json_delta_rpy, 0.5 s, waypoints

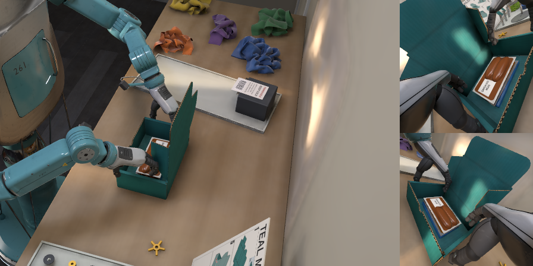R 503 -131 947, -2 19 -98, 88 46 7, 79, tips 15 1 124, 21 96 125, 4 93 125. L 514 84 928, 2 -6 -100, -94 34 -4, 86, tips 15 4 124, 21 -97 125, 4 -96 125. Base. Camera 838 -803 1883, -16 68 -72, 95 30 7

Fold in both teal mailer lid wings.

{"right": {"position": {"x": -0.7, "y": -0.1, "z": -20.5}, "rotation": {"roll": -0.2, "pitch": -0.3, "yaw": -1.2}, "thumb": {"thumb_x": 0.0, "thumb_y": -0.3, "thumb_z": 0.0}, "index": {"index_x": 0.2, "index_y": -2.5, "index_z": 1.0}, "middle": {"middle_x": 0.0, "middle_y": 0.2, "middle_z": 0.0}}, "left": {"position": {"x": -3.8, "y": 55.6, "z": 52.5}, "rotation": {"roll": -7.1, "pitch": 2.8, "yaw": 9.2}, "grip": 0.75, "thumb": {"thumb_x": -0.1, "thumb_y": -6.0, "thumb_z": 0.2}, "index": {"index_x": 0.0, "index_y": 4.7, "index_z": 0.2}, "middle": {"middle_x": 0.0, "middle_y": 2.2, "middle_z": 0.0}}, "base": {"forward": -0.2, "left": 0.0, "turn_left": 0.0}}
